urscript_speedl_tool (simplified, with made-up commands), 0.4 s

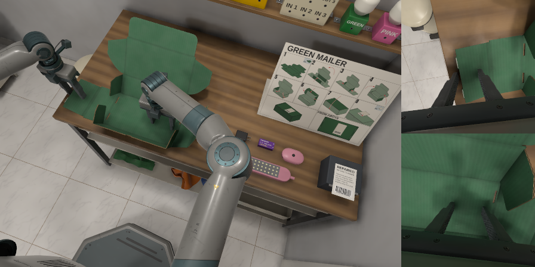R -104 925 455, 0 100 0, 95 0 -32, 70. L -457 917 577, 8 100 -3, 94 -8 -33, 50. Base. Camera 1659, 4 91 41, 100 -5 0

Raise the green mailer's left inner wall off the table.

right: speedl(in_tool([0.000, 0.000, 0.000, 0.00, 0.00, 0.00]), a=5)
right: rq_move(115)
left: speedl(in_tool([-0.001, 0.051, -0.046, 0.00, 0.00, 0.00]), a=5)
left: rq_move(155)
set_base([0.000, 0.000, 0.002])
